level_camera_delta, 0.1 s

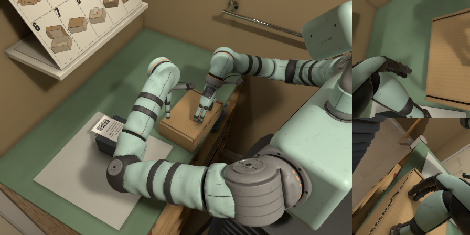R 127 791 663, -1 100 0, -58 0 -82, 57, tips 13 4 105, 18 74 106, 3 74 105. L -16 731 638, 7 96 -27, 22 -28 -94, 81, tips 12 10 103, 18 -88 105, 3 -90 105. Base. Camera 1695, 2 77 63, 100 -3 0

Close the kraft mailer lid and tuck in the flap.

R500502500500500500499t500500500i500500499m500500500 L498499497499500500500t500500500i500499500m500500500 B500500500
